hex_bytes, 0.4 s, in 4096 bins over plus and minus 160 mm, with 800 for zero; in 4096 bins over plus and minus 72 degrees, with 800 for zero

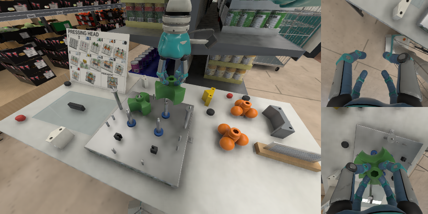R 34 182 296, 0 100 -1, -77 0 -64, 26, tips 0 -19 122, 21 0 122, 0 20 122, -22 0 122. L -449 202 38, 0 100 1, 61 -1 79, 54, tips 0 34 123, 33 0 123, 0 -34 123, -33 0 123. Base. Head -10 46. Camera 1216, 0 72 69, 100 0 0

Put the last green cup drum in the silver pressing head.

7A484F9038008087CDE928008008008008008008008008008008008007FB8047FF800800800926800800800800800800800800800800800800800800800800800
